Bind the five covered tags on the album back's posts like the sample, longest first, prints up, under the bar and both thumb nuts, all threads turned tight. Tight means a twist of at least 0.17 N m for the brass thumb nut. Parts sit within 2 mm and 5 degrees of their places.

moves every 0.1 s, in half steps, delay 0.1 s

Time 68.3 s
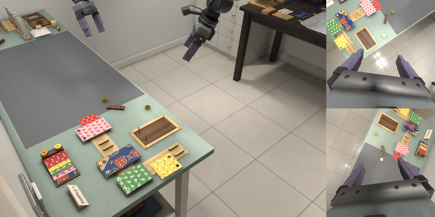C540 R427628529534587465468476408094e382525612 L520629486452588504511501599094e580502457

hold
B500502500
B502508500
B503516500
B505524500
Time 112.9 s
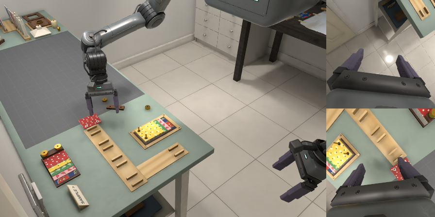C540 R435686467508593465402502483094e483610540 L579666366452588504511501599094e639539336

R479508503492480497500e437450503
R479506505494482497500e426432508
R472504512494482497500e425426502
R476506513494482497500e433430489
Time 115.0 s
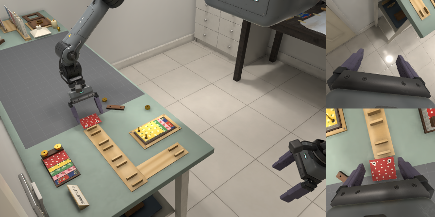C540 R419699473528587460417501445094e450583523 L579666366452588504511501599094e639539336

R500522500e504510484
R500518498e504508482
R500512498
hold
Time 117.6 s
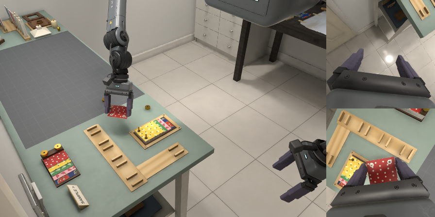C540 R452683462490589455402500522081e457574551 L579666366452588504511501599094e639539336

R594520475502566498500
R581524481502558498500
R567528485502546500500
R539530493502528500500
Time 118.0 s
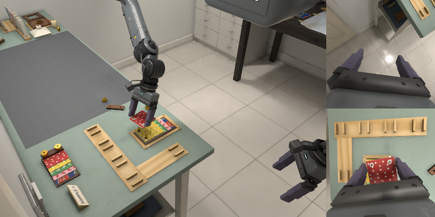C540 R473687456471589466426501567081e462590543 L579666366452588504511501599094e639539336

R514530498
R500520500
hold
R502502500500500500500
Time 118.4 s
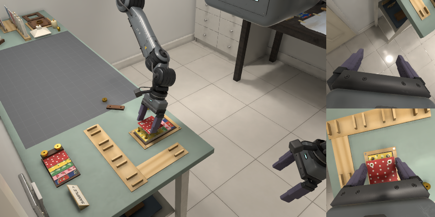C540 R480693454465590473439500579081e466597538 L579666366452588504511501599094e639539336

R500500500
hold
hold
hold
R493500495
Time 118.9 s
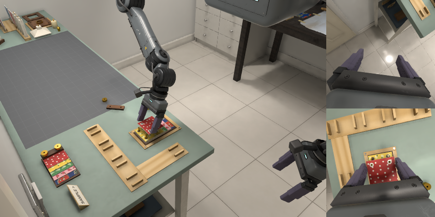C540 R480694454465590473439500579081e466597538 L579666366452588504511501599094e639539336

R484500488
R482502485
R487502488
R493502495
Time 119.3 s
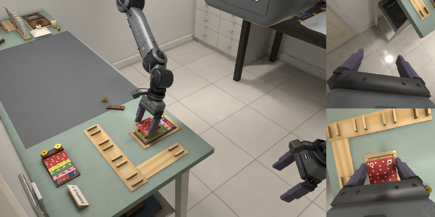C540 R477694452465590473439500579081e466597538 L579666366452588504511501599094e639539336

R496504499
hold
R502504500
hold
